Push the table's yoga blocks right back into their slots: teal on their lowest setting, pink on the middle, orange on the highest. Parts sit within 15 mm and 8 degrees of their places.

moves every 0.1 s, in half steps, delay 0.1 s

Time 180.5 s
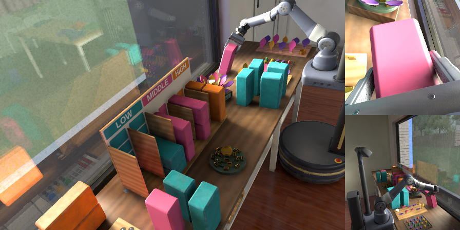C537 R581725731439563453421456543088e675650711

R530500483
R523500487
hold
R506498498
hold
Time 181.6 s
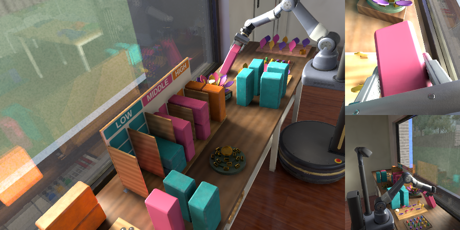C537 R588726728439563453421456543057e679645709

hold
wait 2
R502478499
R502456499
R503428490504498501500
R503410480508496499500
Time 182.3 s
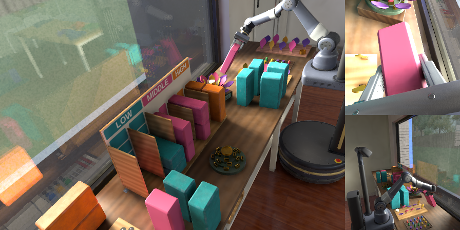C537 R588720727439564453421456543055e681641706

R504400464515492499500
R507410449518490498500
R507418438523488498500
R509424431525486499500
R511428424527486499500
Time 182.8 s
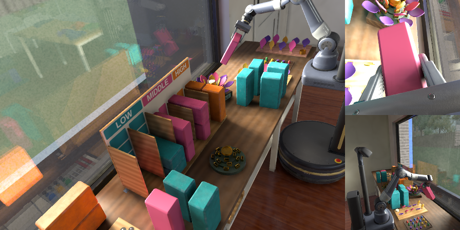C537 R589697717444571458417452530055e688630694

R514434421529486498500
R515436418529484498500
R516440415530484500500
R518444415530484500500
R520444414530484502500
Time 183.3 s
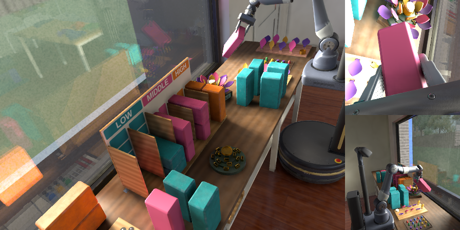C537 R593678692450583474414449501055e701619674

R520448414530484502500
R522450413530484502500
R524454413530486502500
R524456415530486502500
R520466433524488502500
